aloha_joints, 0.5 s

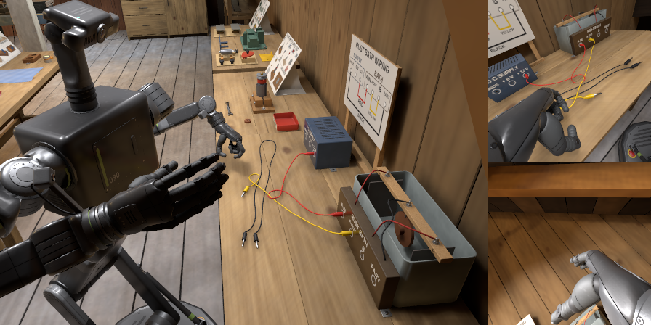R joints 51 83 -37 133 -34 -10 -160, 401 -178 523, 25 96 9, 86 -26 43, 96, tips 15 -12 123, 21 106 124, 4 106 125, -13 107 122, -28 104 102. L joints -48 17 69 121 87 -80 -20, 121 472 81, 7 -36 -93, -98 -18 0, 16, tips 17 -25 106, 17 -69 108, 6 -43 74, -10 -40 67, -21 -39 60. Torso joints 358. Base. Camera 687 -578 840, -36 75 -55, 91 42 -3
[-0.841, 0.300, 1.212, 2.119, 1.512, -1.391, -0.345, 0.17, 0.017, -0.025, 0.106, 0.017, -0.069, 0.108, 0.006, -0.043, 0.074, -0.010, -0.040, 0.067, -0.021, -0.039, 0.060, 0.890, 1.445, -0.654, 2.320, -0.594, -0.178, -2.796, 1.00, 0.015, -0.012, 0.123, 0.021, 0.106, 0.124, 0.004, 0.106, 0.125, -0.013, 0.107, 0.122, -0.028, 0.104, 0.102, 0.358, 0.000, 0.000, 0.000]

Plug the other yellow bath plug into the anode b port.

[-0.843, 0.297, 1.215, 2.120, 1.514, -1.392, -0.348, 0.17, 0.017, -0.025, 0.106, 0.017, -0.068, 0.108, 0.006, -0.043, 0.075, -0.010, -0.040, 0.067, -0.021, -0.039, 0.060, 0.883, 1.450, -0.647, 2.325, -0.600, -0.180, -2.787, 1.00, 0.015, -0.012, 0.123, 0.021, 0.106, 0.124, 0.004, 0.106, 0.125, -0.013, 0.107, 0.122, -0.028, 0.104, 0.102, 0.358, 0.016, 0.011, -0.183]
